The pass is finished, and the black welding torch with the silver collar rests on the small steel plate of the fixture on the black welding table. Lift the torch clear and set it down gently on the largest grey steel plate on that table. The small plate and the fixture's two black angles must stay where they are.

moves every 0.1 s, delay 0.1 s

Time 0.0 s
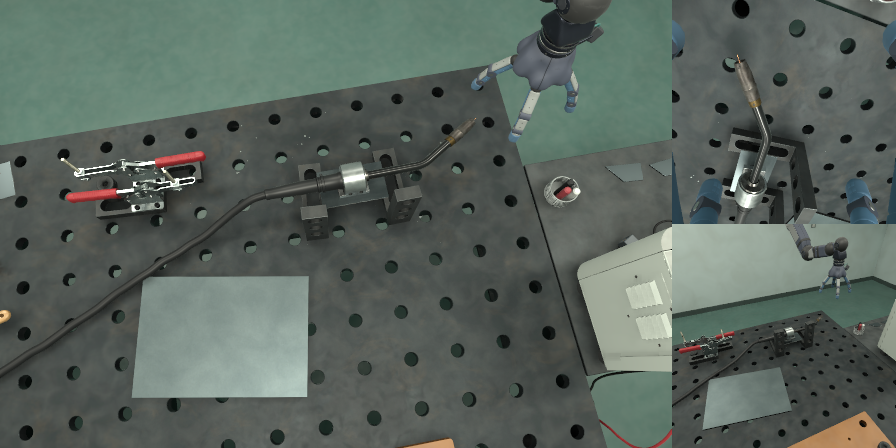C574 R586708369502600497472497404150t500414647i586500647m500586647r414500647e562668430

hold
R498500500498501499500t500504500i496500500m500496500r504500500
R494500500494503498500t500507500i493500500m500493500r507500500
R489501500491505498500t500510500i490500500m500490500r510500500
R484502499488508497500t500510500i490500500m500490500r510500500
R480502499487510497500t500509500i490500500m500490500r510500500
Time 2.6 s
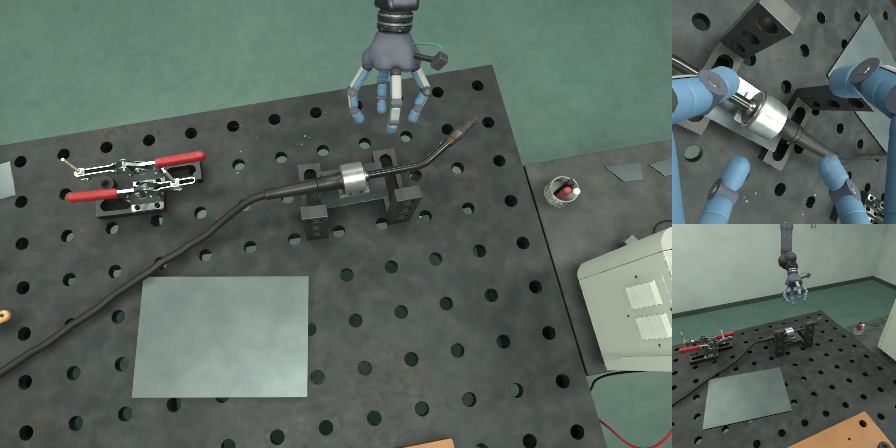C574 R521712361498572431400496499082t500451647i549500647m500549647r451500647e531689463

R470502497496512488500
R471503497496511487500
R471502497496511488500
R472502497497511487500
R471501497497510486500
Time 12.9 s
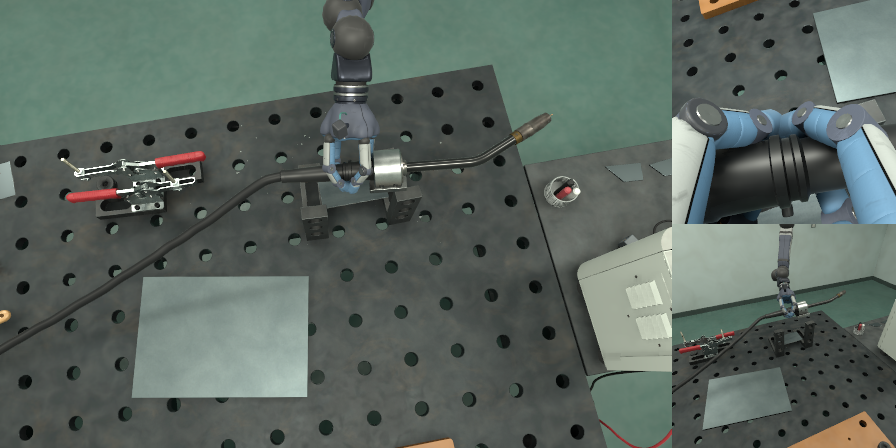C574 R506715327499556417445569547001t500489642i505497640m505507641r495508640e521699440

B504491500
B508484501
B512476501
B516468501
B519461501
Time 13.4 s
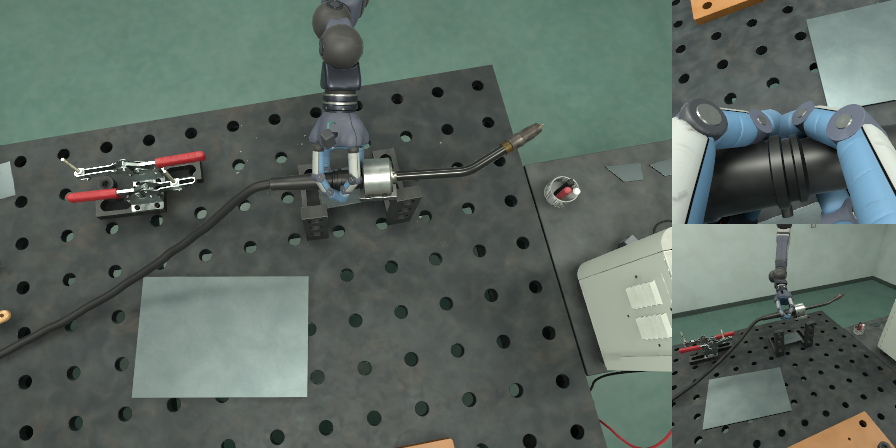C574 R499715321499556417445568547001t500489642i505497640m505507641r495508640e513699433

B521455501
Rm494469473 B524450501
R499496499 B526445501
R500496498501501498500r528491477 B528442502
R499497499t500522484m494468473 B529440502
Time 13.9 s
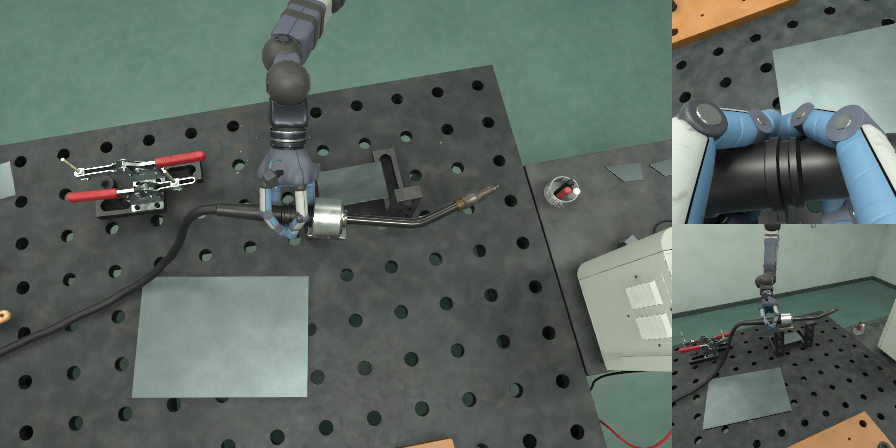C574 R474715302498556417445568548001t500489642i504497639m506507641r496509639e488699414

Ri473503477 B530438502
R499497499501500498500 B530438502
B530438502
B529440502
B528443501
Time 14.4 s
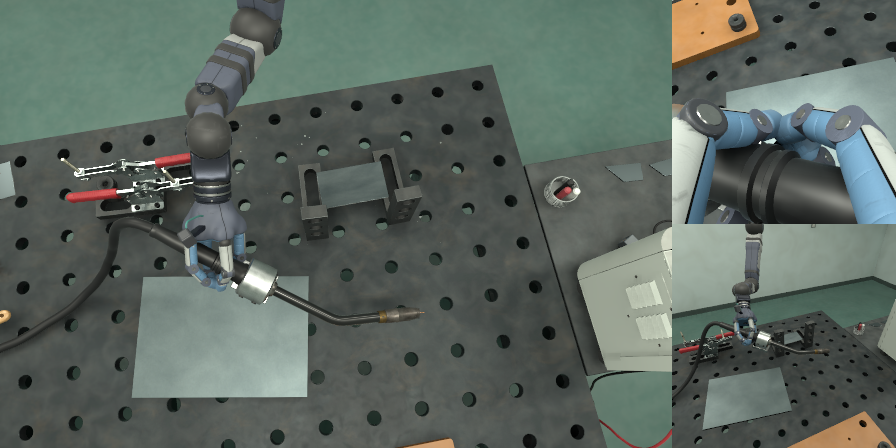C574 R445715279499557418445569548001t500489642i504497639m506507641r496508639e458699391

B526446501
R501497499 B524450502
B521456502
B518462501
Ri473502477 B515469501
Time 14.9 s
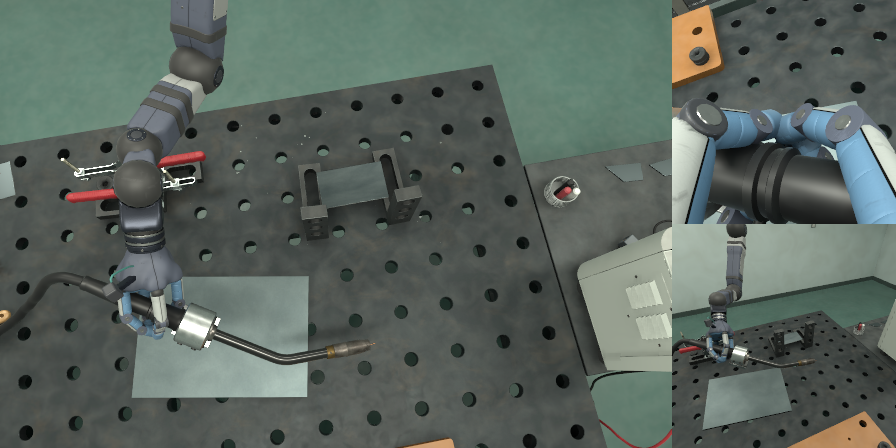C574 R423715261499556417445569547001t500489642i504497639m507507641r496508639e435699373

B510476501
Ri473503476 B503487500
hold
Ri472503476
hold
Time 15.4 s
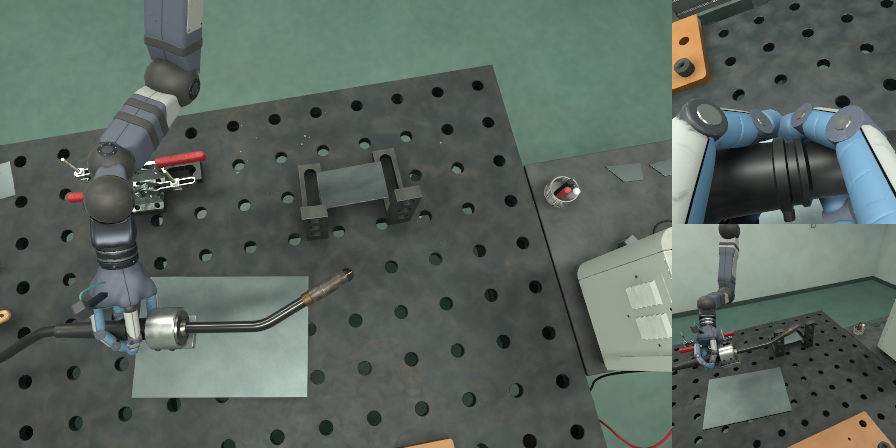C574 R417715257500556417445569547001t500489642i504497639m507507641r497508639e429698370

Rm493468472
hold
hold
R500497500501500499500
hold
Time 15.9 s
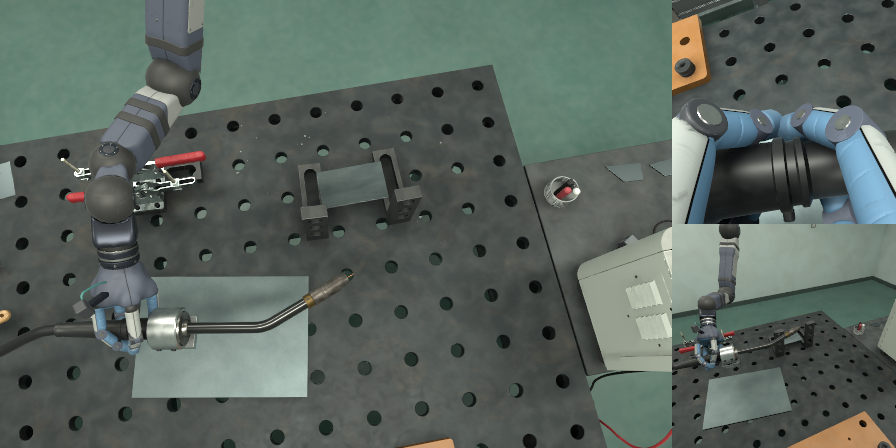C574 R417715257500556417445569547001t500489642i503497639m508507641r497509639e429698370

R501498500
R502504499e502508500
R502512500e502516500
R502517500e501521500
R502515499e501520499
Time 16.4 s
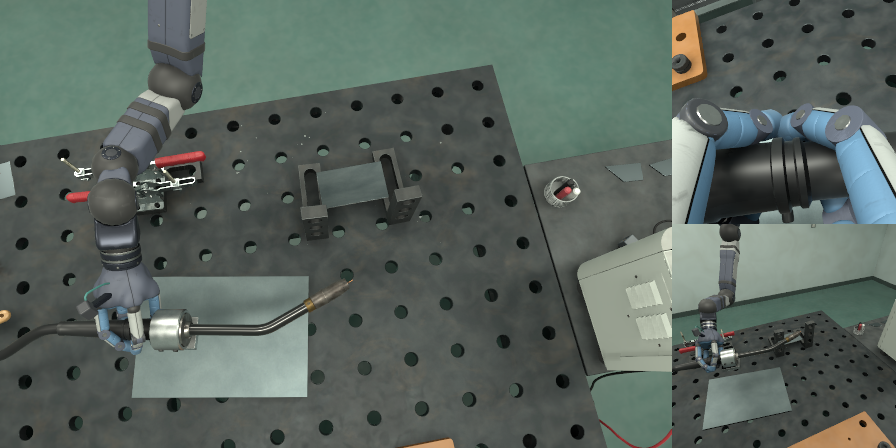C574 R416720257500556417445569547001t500489642i503497639m508507641r497509639e429704370

R502510499e501514499
hold
hold
hold
hold
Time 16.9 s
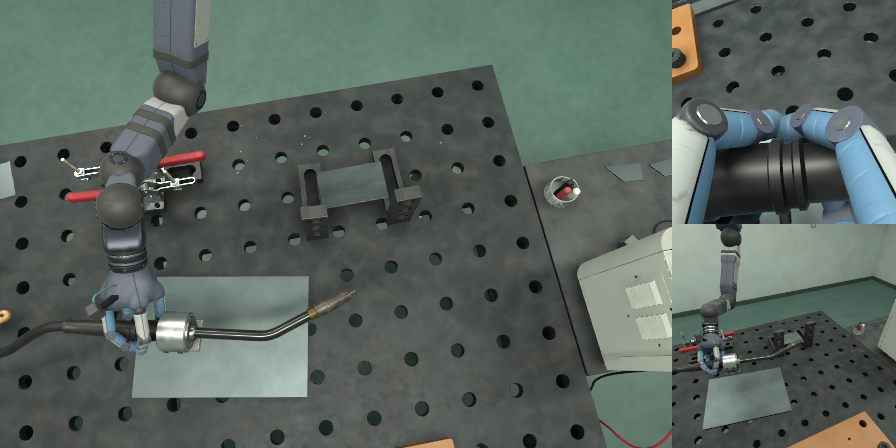C574 R417724257500556417445569547001t500489642i503498639m508507641r498509638e429708370

hold
Rr525491479
hold
hold
hold
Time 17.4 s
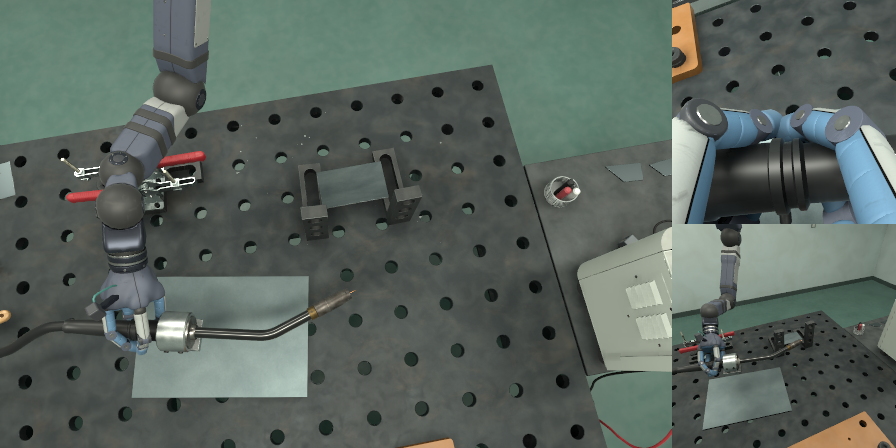C574 R417724257500556417445569547001t500489642i503498639m508507641r498509638e429708370

Ri473502476
hold
hold
hold
hold
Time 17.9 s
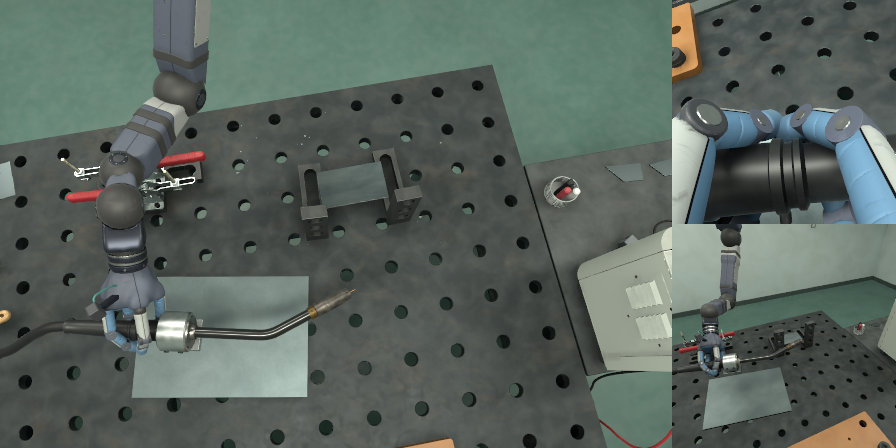C574 R417724257500556417445569547001t500489642i503497639m508507641r498509638e429708370

hold
hold
hold
R500507499502500497500
R499517499502500495500
R498526500503500493500
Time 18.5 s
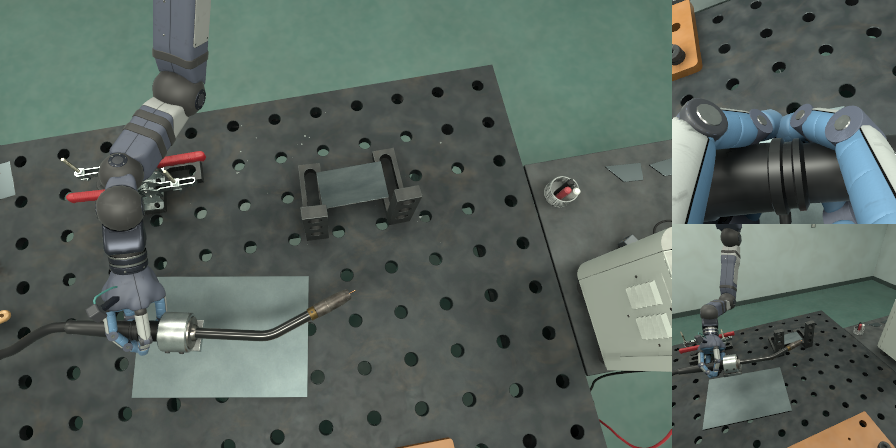C574 R416728257502557418446570547001t500489642i503497639m508507641r498509638e428708370

R498532500504499491500
R498537500505499489500
R497540500506499488500
R498539500506499489500r524490480
R498533500505500491500
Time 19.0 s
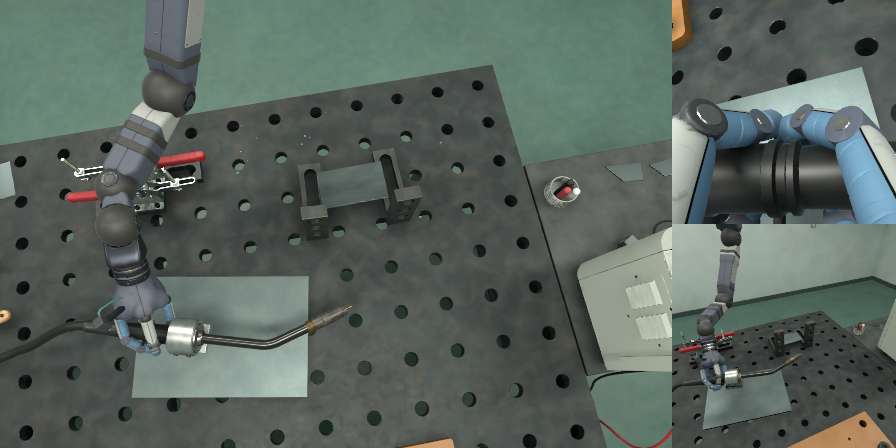C574 R415750257514562423457574552001t500489642i503498639m509507641r498510638e423704367

R499526500503500494500t500523484
R500521500502500496500
R500517500r523489481
R500514500
R500511500
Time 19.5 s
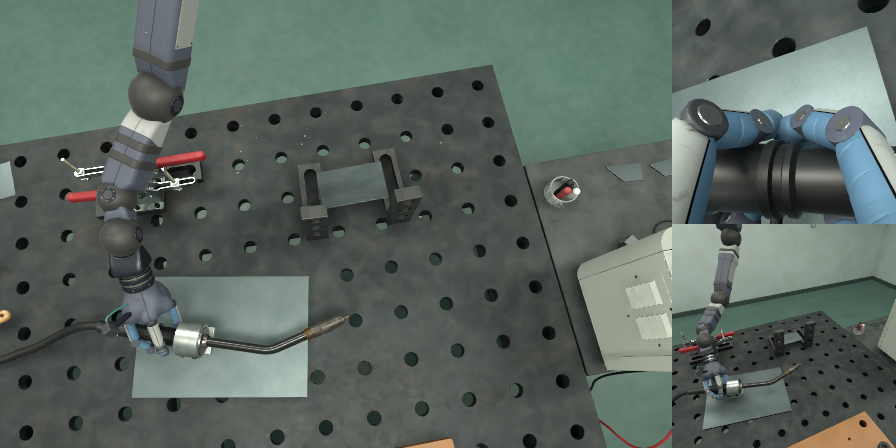C574 R415762257517563424460574553001t500489642i503498639m509507641r499510638e421700363

R500509500
R500507499
R500506499
R500505500501501500500t501523483r523488481
R500503500502501503500t501523483
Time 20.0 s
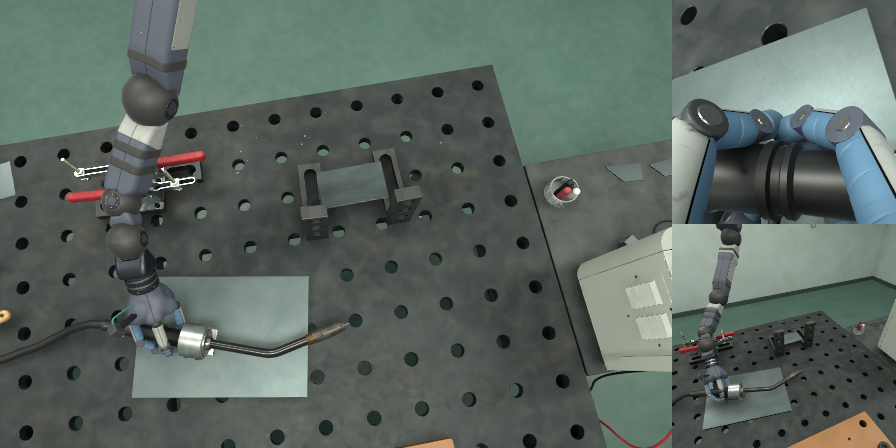C574 R415767257515563424459574554001t500489642i503498639m509507641r499510638e420698360

R502502500502500506500t501523483
R502501499502500508500t501523483
R501501499503501510500t501523483
R501501499503501512500t501523483i473501476r523488482
R502501500503501513500t501523483r523489482
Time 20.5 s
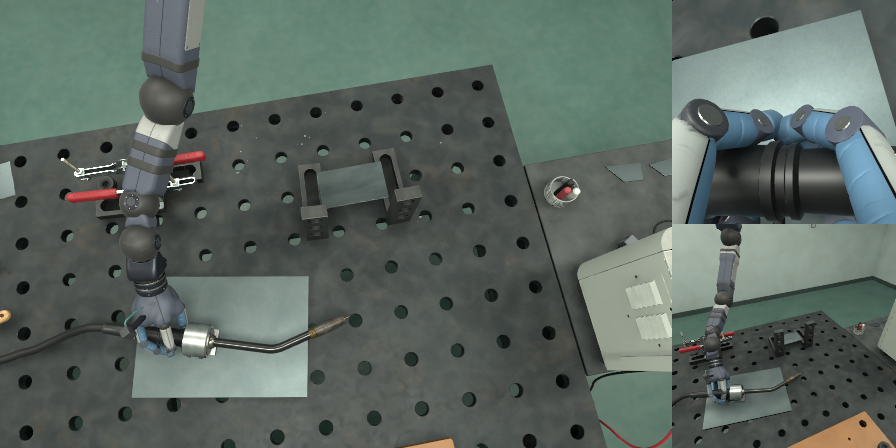C574 R415769257503567426446563555001t500489642i503498639m509507641r499508638e427702363

R502502502503500513500t501523483
R502501502502500508500i473502476m490468472
Rt501524482
Rt501523483
Rt501523483
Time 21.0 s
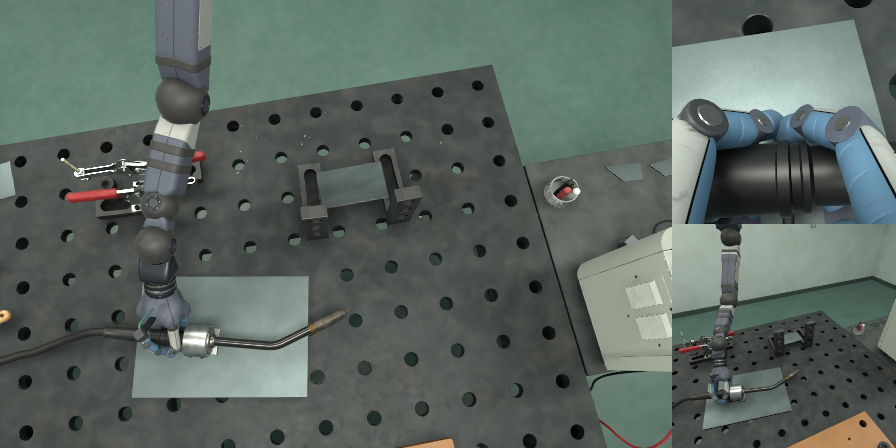C574 R415769257494568427439555557001t500489642i503498639m510506641r499508638e432704364

Rt501523483r522490482
Rt501524483m491468472
R501503501500500502500t501518487i478502483m493474480r518496486
R501502501t500507496i492501495m497490494r506497496
R501501503t500499500i500499500m499500500r499500500
R501500504i501500500m499500500
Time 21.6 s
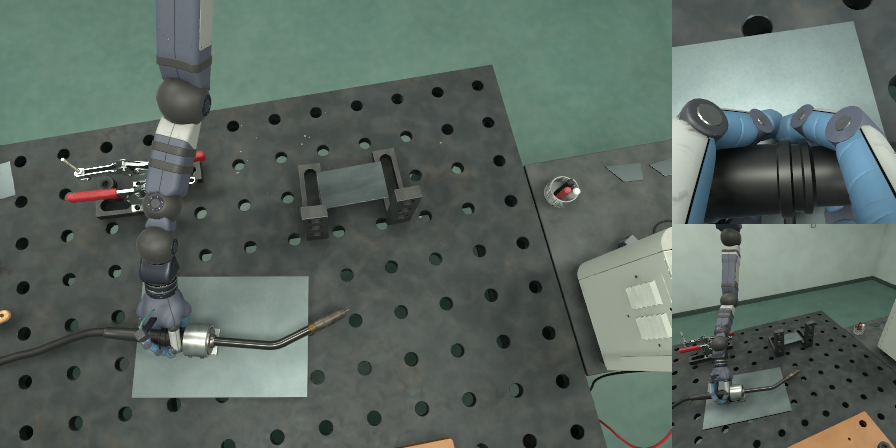C574 R415769257494568427438555556004t500488643i504498640m511508642r499509639e432705364

R501499504t500501499i499500499
R501499504t500502499i499500499
R501499504t500501499i500500499m499498498r500498499
R501498504t500497499i504500500m499502498r497498500
R501497504t500498500i506501502m496503499r494496502
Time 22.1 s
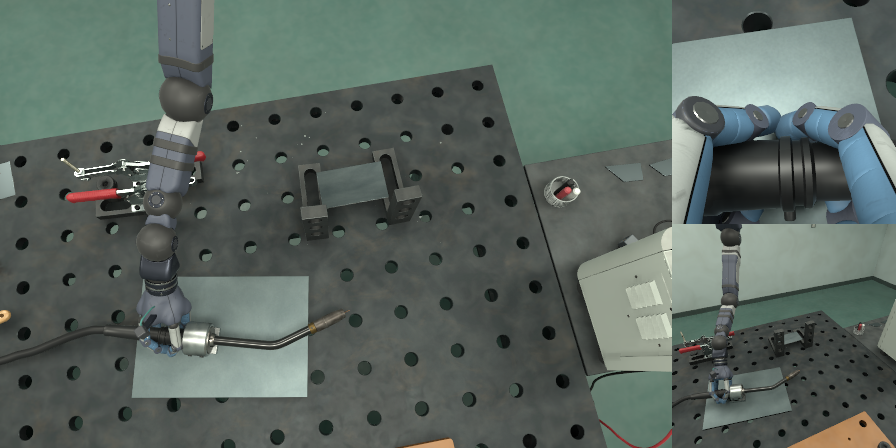C574 R415768258493568427438555557010t500485643i506498640m510511643r496509639e433707367

R501497503t500494500i511501502m495507500r489495503
R501498503t500494502i512502504m495508502r486495505
R502498503t500488502i515502504m494513503r480491505
R502499503t500492503i510501504m495508503r479490506
R503499503t500492502i509501503m497509503r475489505
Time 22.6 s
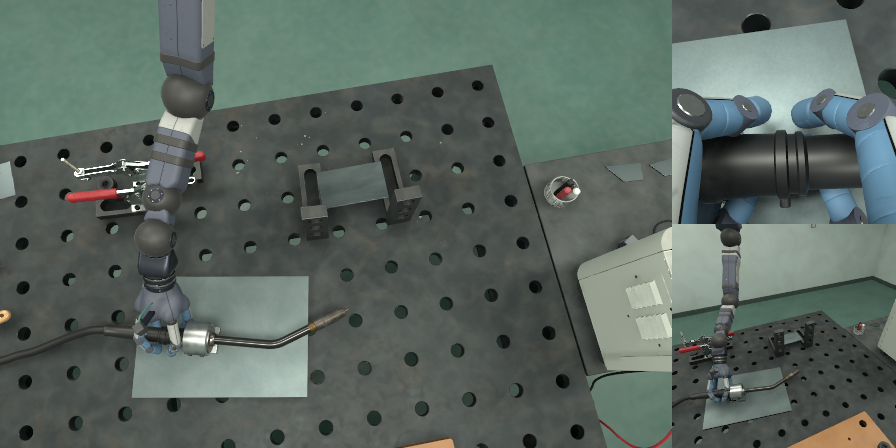C574 R414766259493568427438554556034t500473645i523500645m502523645r480504644e433708369

R504500503r477491503
R505500504t500493501i508500501m499507501r476492502
R505501505t500497500i504500500m499503500r481494501
R506501505t500495500i506500500m499505500r480495500
R506501505t500498500i503500500r483496500
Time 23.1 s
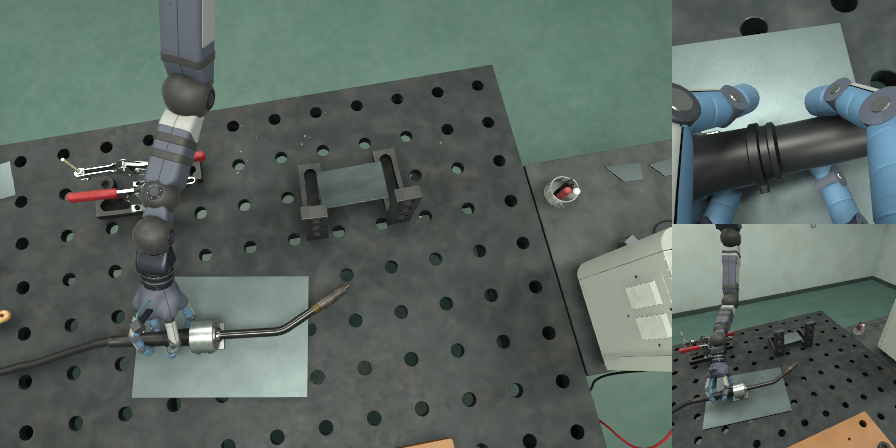C574 R413765260493568427438554556048t500466647i531500646m500530647r465498646e433709370

R507501505t500494500i506500500m500506500r481496500
R507501505t500497500i503500500m500504500r484497500
R506501505t500494500i506500500m500506500r482497499
R506500506t500497500i504500500m500503500r484498500
R506497509t500494500i506500500m500506500r482498499
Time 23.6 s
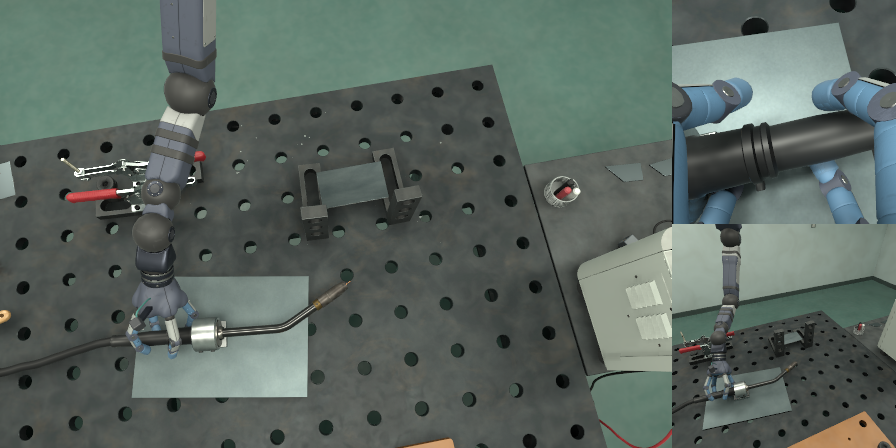C574 R414763261493568427438554556062t500459647i538500647m500538647r456499646e434710372

R507493513t500493500i508500500m500508500r481498498
R506486516t500490500i510500500m500510500r480497498
R505478517500501500500t500489500i511500500m500511500r481497497
R503471519498503501500t500489500i512500500m500512500r482497498
R504467520497505502500t500489500i512500500m500512500r485496498
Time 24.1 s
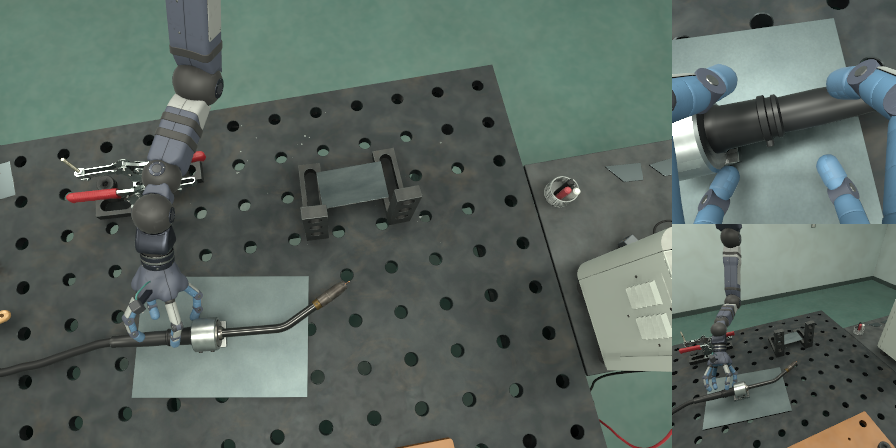C574 R416753270491567426438554556088t500446647i551500647m500551647r432498644e436716381

R503468520498505503500t500489500i512500500m500512500r498501501
R502471517498505503500t500489500i512500500m500512500r504502503
R501476513498504502500t500489500i512500500m500512500r504503503
R501482511499502502500t500488500i512500500m500512500r498502502
R500490506t500488500i512500500m500512500r493501501
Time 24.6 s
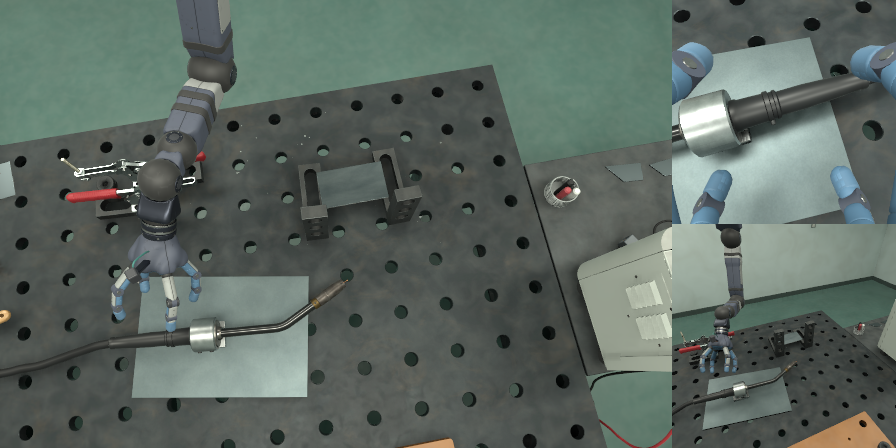C574 R416738278483563424439554559124t500429647i569500647m500568647r429500647e440719388

R501497502500501500500t500490500i512500500m500512500r491500500
R500500500t500492500i512500499m500512499r490500500
Rt500493500i510500500m500510500r491500500
Ri506500500m500506500
hold
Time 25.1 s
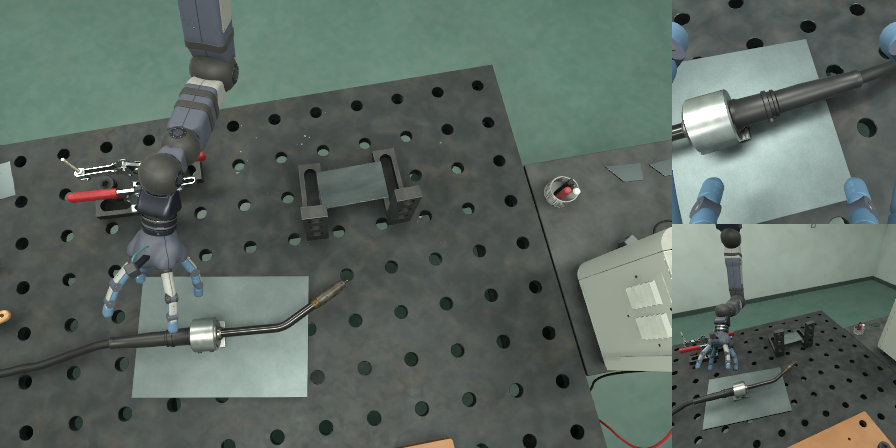C574 R417738279482563424440554559150t500414647i586500647m500586647r414500647e441719388

hold
hold
hold
hold
hold
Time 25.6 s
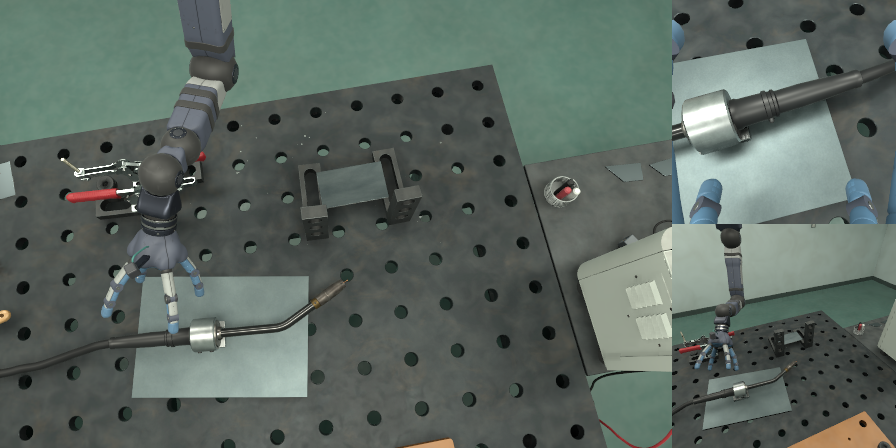C574 R417738279482563424440554559150t500414647i586500647m500586647r414500647e441719388

hold
hold
hold
hold
hold
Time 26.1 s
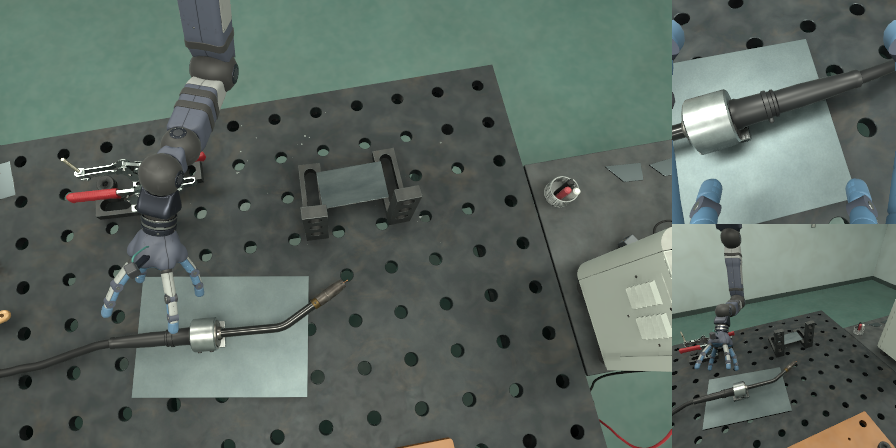C574 R417738279482563424440554559150t500414647i586500647m500586647r414500647e441719388

done
